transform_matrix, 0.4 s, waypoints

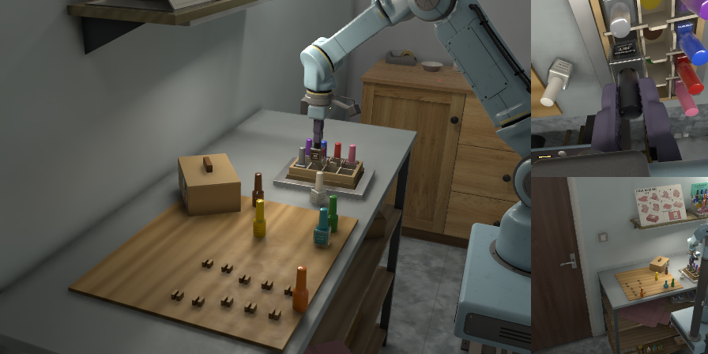R 574 -195 130, -1 0 -100, 6 -100 0, 16. Base. Camera 186 1133 634, 34 -85 -41, -93 -37 2
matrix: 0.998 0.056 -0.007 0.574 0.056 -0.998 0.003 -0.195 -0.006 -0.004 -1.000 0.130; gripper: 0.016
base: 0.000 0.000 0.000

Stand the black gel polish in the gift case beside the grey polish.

matrix: 0.998 0.055 -0.006 0.574 0.055 -0.998 0.003 -0.195 -0.006 -0.004 -1.000 0.096; gripper: 0.000
